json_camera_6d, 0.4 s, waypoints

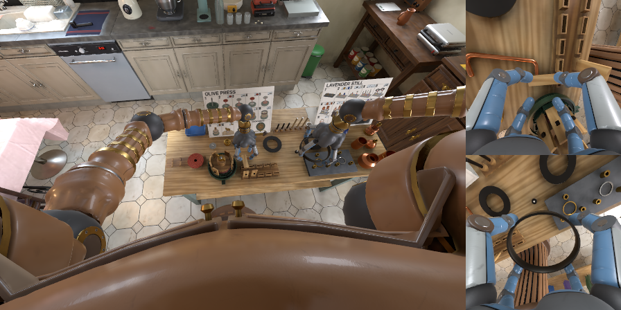R 416 -33 809, 0 42 91, 37 84 -39, 140, tips 0 -79 179, 79 0 179, 0 80 179, -80 0 179. L 73 -6 960, 6 68 73, 77 44 -47, 66, tips 0 43 179, 42 0 179, -1 -43 179, -43 0 179. Base. Camera 1743, 0 -42 -91
{"right": {"position": [0.416, -0.033, 0.809], "rotation": [0.928, -0.338, 0.155, 0.372, 0.842, -0.391], "gripper": 0.140, "thumb": [0.000, -0.079, 0.179], "index": [0.079, 0.000, 0.179], "middle": [0.000, 0.080, 0.179], "ring": [-0.080, 0.000, 0.179]}, "left": {"position": [0.073, -0.006, 0.960], "rotation": [0.640, -0.590, 0.492, 0.766, 0.438, -0.471], "gripper": 0.066, "thumb": [0.000, 0.043, 0.179], "index": [0.042, 0.000, 0.179], "middle": [-0.001, -0.043, 0.179], "ring": [-0.043, 0.000, 0.179]}, "base": [0.000, 0.000, 0.000]}

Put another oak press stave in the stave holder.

{"right": {"position": [0.417, -0.034, 0.809], "rotation": [0.928, -0.338, 0.154, 0.372, 0.842, -0.392], "gripper": 0.125, "thumb": [0.000, -0.060, 0.177], "index": [0.045, 0.003, 0.174], "middle": [-0.002, 0.043, 0.174], "ring": [-0.043, 0.004, 0.174]}, "left": {"position": [0.072, 0.025, 1.005], "rotation": [0.609, -0.582, 0.538, 0.793, 0.464, -0.395], "gripper": 0.067, "thumb": [0.000, 0.043, 0.179], "index": [0.044, -0.001, 0.179], "middle": [-0.001, -0.044, 0.179], "ring": [-0.043, -0.001, 0.179]}, "base": [0.000, 0.000, 0.000]}
